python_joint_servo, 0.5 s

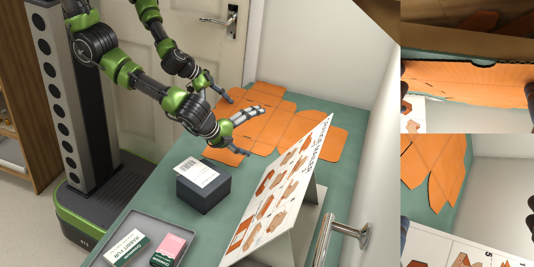R joints 0 18 61 30 -58 -74, 672 -57 128, 51 82 -28, 3 30 95, 126, tips 0 -75 146, 12 74 147, -12 74 147. L joints -31 -16 85 -62 -63 -21, 451 135 20, 71 -14 -69, 15 99 -5, 126, tips 0 74 146, 12 -75 147, -12 -74 147. Torso joints 745. Base. Camera 1040 -990 908, -40 67 -62, 85 52 2
right.servo_j([-0.008, 0.314, 1.059, 0.526, -1.016, -1.285])
right.gripper.move(0.126)
right.move_thumb(0.000, -0.075, 0.146)
right.move_index(0.012, 0.074, 0.147)
right.move_middle(-0.012, 0.074, 0.147)
left.servo_j([-0.550, -0.285, 1.485, -1.074, -1.095, -0.368])
left.gripper.move(0.126)
left.move_thumb(0.000, 0.074, 0.146)
left.move_index(0.012, -0.075, 0.147)
left.move_middle(-0.012, -0.074, 0.147)
torso.move(0.745)
base.move(0.000, 0.000, 0.000)

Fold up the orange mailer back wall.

right.servo_j([-0.007, 0.346, 0.952, 0.547, -0.951, -1.329])
left.servo_j([-0.537, -0.286, 1.480, -1.066, -1.073, -0.375])
left.move_thumb(0.000, 0.073, 0.146)
left.move_index(0.012, -0.072, 0.147)
